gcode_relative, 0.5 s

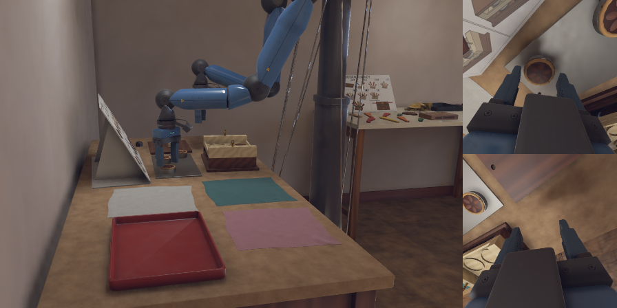R 400 -204 141, 0 0 -100, -31 -95 0, 66. L 548 164 49, 0 0 -100, -70 -71 0, 64. Base. Camera 546 1728 460, -14 -96 -24, -99 14 1

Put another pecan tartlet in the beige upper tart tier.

T2 G91 G1 X0.4 Y0.1 Z-22.5
